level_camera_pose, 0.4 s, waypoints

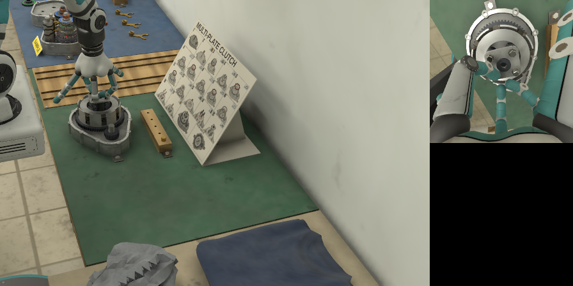R -296 922 1504, 1 100 5, 68 3 -73, 17, tips 0 -17 132, 112 -36 129, 9 12 132, -10 13 132, -112 -36 130. Base. Camera 1859, 3 58 81, 100 -6 0
R426730626501600505568503427017t500500500i500500500m500500500r500500500l500500500 B500500500

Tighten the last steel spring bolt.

R424730625503600506587500451016l498500498
